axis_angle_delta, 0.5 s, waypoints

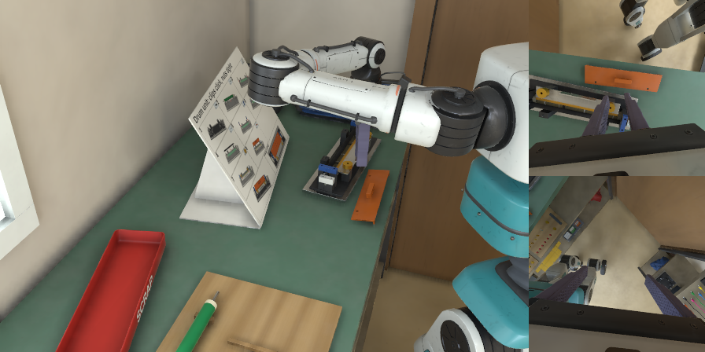R 290 -331 321, 0 0 -100, 0 -100 0, 128. L 386 214 98, -3 -4 -100, -94 34 2, 34. Base. Camera -620 752 782, 80 -24 -55, -28 -96 1

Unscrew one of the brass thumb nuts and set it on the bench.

right position: 0.0 0.0 0.0
left position: 2.8 1.8 -1.1; rotation: 0.06 -0.08 -0.99 35.0
base: 0.0 0.0 0.0
